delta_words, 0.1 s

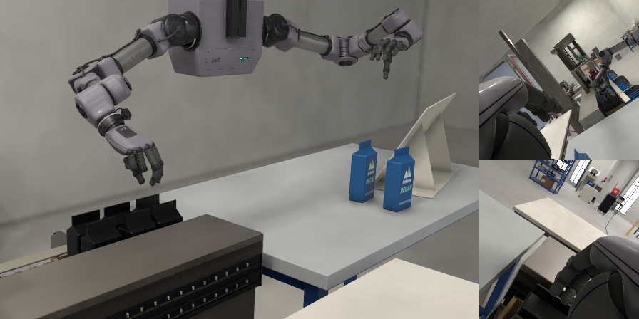R -204 414 1451, 24 97 -2, 77 -21 -61, 31, tips 15 24 124, 23 70 125, 5 70 125, -11 40 66, -27 38 59. L 467 201 2109, -32 82 -47, 48 57 67, 96, tips 15 12 123, 26 -106 124, 5 -106 125, -16 -106 122, -40 -102 103. Base. Camera 1354, 1 24 97, 100 -3 0

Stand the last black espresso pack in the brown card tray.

R up 41 open 6t500496500i500504500m500504500r500500500l500500500 L right 0 tipaway 0t500500500i500500500m500501500r500499500l500500500 B500500500
